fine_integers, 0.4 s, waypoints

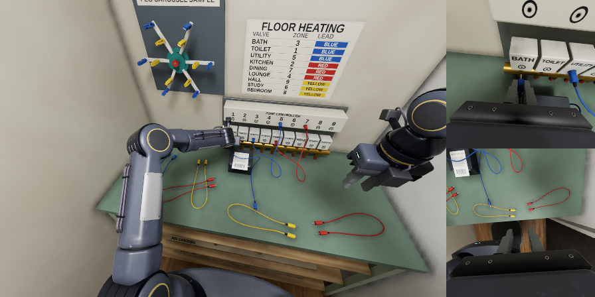R 347 -261 365, 15 0 -99, 0 -100 0, 32. L 733 98 116, 71 0 -71, 0 -100 0, 13. Base. Camera 54 14 709, 72 13 -69, 18 -98 0
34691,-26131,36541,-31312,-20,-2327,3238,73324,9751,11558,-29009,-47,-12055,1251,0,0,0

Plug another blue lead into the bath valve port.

34699,-26130,36542,-31318,-20,-2325,3238,75061,9756,12052,-29012,-52,-12047,0,-7,-5,-1
